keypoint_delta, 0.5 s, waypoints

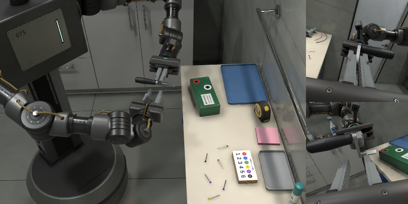R -47 813 908, 27 5 96, 96 3 -28, 28. L -30 783 943, -24 -4 -97, -97 -5 24, 5. Camera 961, -5 68 73, 100 7 0

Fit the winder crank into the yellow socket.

R500500500 L492497482497499502487497503
